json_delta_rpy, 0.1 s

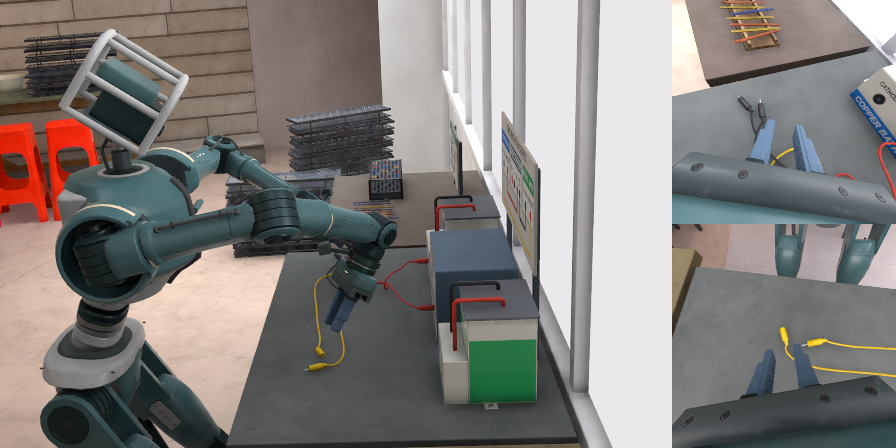R 431 -41 897, -47 -19 -86, -39 92 1, 26. L 429 499 872, 40 58 -70, 83 -56 1, 26. Base. Camera 571 -1661 1638, -7 95 -31, 100 6 -6

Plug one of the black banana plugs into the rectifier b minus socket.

{"right": {"position": {"x": 0.8, "y": 1.3, "z": -9.6}, "rotation": {"roll": -0.8, "pitch": 1.3, "yaw": 1.2}}, "left": {"position": {"x": -3.7, "y": 3.8, "z": -3.1}, "rotation": {"roll": 0.0, "pitch": 0.0, "yaw": 4.1}}}
